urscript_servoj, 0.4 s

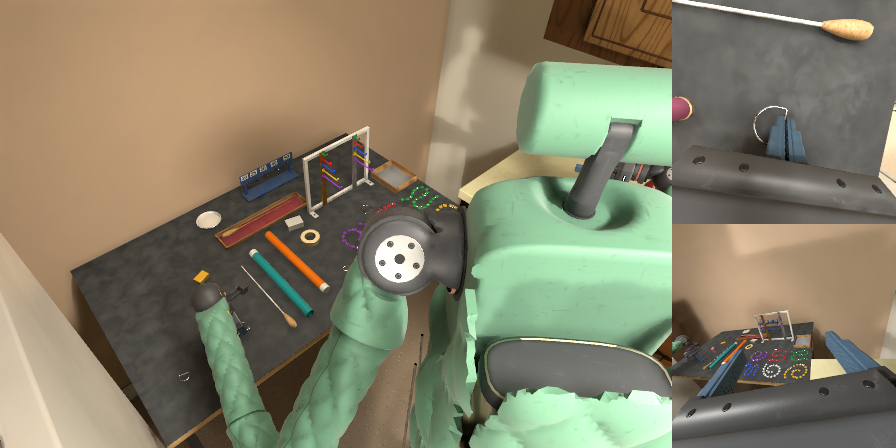R joints 3 37 5 121 -78 56 -48, 662 -284 1254, 47 88 -9, 88 -47 0, 110. L joints -35 18 46 113 -127 93 -80, 264 666 864, 19 -23 -96, -77 -64 0, 2. Torso joints 921. Base. Camera -459 273 2053, 70 10 -70, 11 -99 -3
servoj([0.0539, 0.6448, 0.0921, 2.1203, -1.3679, 0.9712, -0.8298]) # right
rq_move(0) # right
servoj([-0.6035, 0.3196, 0.8031, 1.9639, -2.2114, 1.6254, -1.3899]) # left
rq_move(251) # left
set_torso([0.921])
set_base([0.000, 0.000, 0.0000])

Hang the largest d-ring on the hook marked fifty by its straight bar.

servoj([0.0536, 0.6453, 0.0927, 2.1216, -1.3680, 0.9710, -0.8289]) # right
servoj([-0.6066, 0.3201, 0.8180, 1.9779, -2.2055, 1.6120, -1.3960]) # left
rq_move(255) # left
